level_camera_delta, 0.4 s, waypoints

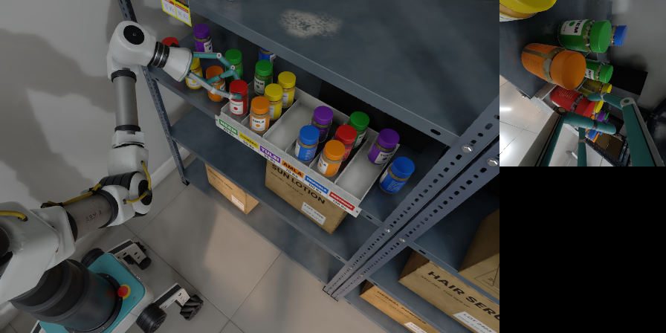R -43 683 682, 82 56 8, 57 -80 -20, 65, tips 0 54 154, 16 9 200, -40 21 200. Base. Camera 1573, 0 85 52, 100 0 0

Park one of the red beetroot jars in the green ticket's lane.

R499508497500502500486t500500500i487501497m513496498 B500500500
